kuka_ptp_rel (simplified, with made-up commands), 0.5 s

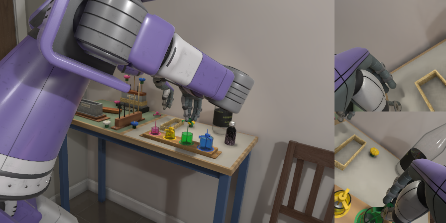R joints 97 -3 -85 85 -144 72 -122, 492 204 121, 0 0 -100, 85 52 0, 7, tips 15 36 124, 21 57 125, 4 58 125, -13 51 122. L joints 75 70 -58 83 46 -54 57, 553 501 83, 0 0 -100, -83 -56 1, 23, tips 15 -28 124, 21 -66 126, 4 -66 125, -13 -67 122. Torso joints 392. Base. Camera -51 -615 418, 46 84 -27, 88 -46 7

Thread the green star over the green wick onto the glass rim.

R: GRIP(0.0)
L: PTP_REL {A1 2.33, A2 -6.00, A3 2.24, A4 -14.52, A5 -4.78, A6 -6.31, A7 9.38}
L: GRIP(23.9)
